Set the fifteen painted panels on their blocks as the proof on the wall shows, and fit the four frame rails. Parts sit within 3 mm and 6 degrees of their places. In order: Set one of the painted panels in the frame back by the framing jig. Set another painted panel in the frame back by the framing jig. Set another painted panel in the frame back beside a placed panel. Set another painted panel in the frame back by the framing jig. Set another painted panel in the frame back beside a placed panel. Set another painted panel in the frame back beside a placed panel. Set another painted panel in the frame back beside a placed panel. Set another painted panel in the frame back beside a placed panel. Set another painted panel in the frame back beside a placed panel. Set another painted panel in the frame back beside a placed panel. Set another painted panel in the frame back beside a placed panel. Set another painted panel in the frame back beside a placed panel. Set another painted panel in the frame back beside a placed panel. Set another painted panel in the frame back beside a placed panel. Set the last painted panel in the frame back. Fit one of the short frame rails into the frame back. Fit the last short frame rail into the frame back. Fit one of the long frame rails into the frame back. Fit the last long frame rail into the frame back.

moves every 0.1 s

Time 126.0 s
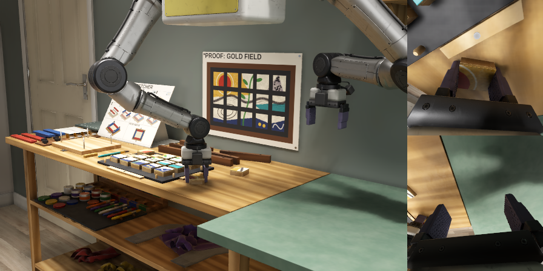C511 R592560592500600500572500431094e624513517 L493611616500600500599500510049e428523590

hold
hold
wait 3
L500488500
L499476501e489493500
L495473508500502500500e485492508
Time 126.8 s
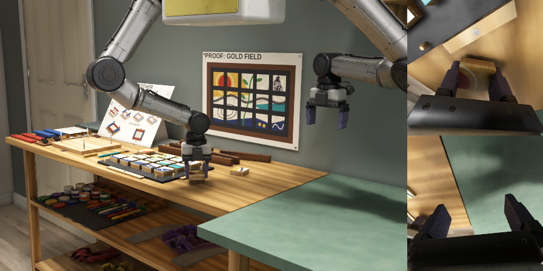C511 R592560592500600500572500431094e624513517 L493606616500600500599500510049e426521590

L490476518500506500500
L485483529500510500500
L480490537500513500500
L477495544500514500500
L476498545500515500500
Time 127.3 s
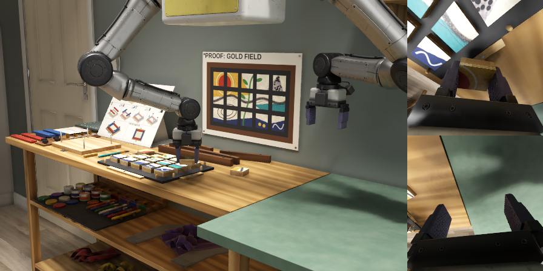C511 R592560592500600500572500431094e624513517 L484598632500600500600500491049e415517606

L476500545500515500500
L476500545500515500500
L476500546500515500500
L475500545500516500500
L475500545500516500500e490478546
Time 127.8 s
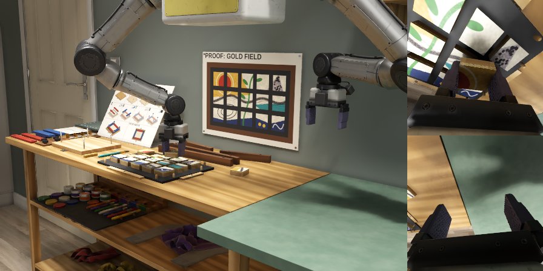C511 R592560592500600500572500431094e624513517 L471598656500600500593500463049e406509630

L476500545500515500500e493478544
L476500546500515500500
L476501545500515500500
L477502542500514500500
L480503537501513500500
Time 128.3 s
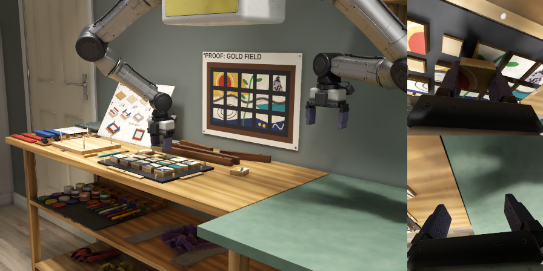C511 R592560592500600500572500431094e624513517 L458599680500600499579499438049e404498651

L485504529501510500500
L489505519500506501500
L494503509500503501500
hold
hold
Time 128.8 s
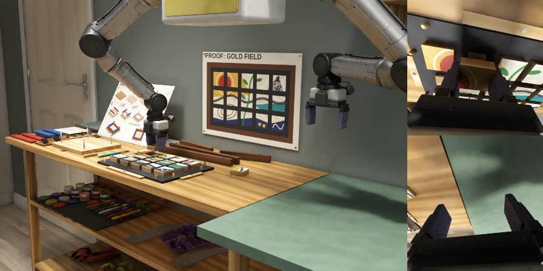C511 R592560592500600500572500431094e624513517 L453600689500600500572500430049e406495657

hold
hold
L501509500500500499500
L501518500
L501518499
L501513500
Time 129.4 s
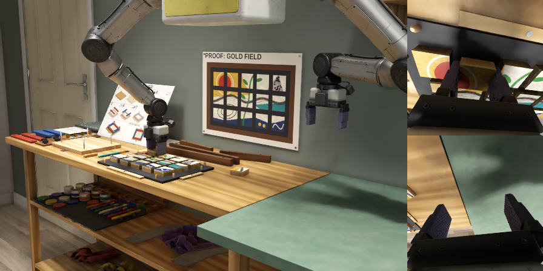C511 R592560592500600500572500431094e624513517 L453606689501600500572499430049e408500655

L500510501
L500508500
L499505500
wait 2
L500501500500500500510
L500500500500500500507
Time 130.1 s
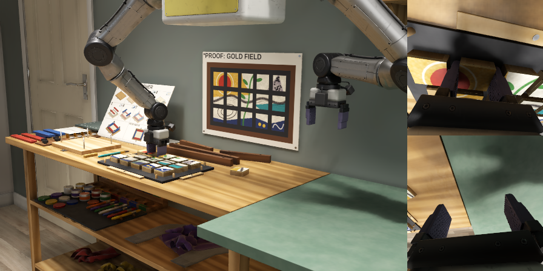C511 R592560592500600500572500431094e624513517 L453609689500600500572500430049e410502654

hold
hold
hold
hold
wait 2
L500487500
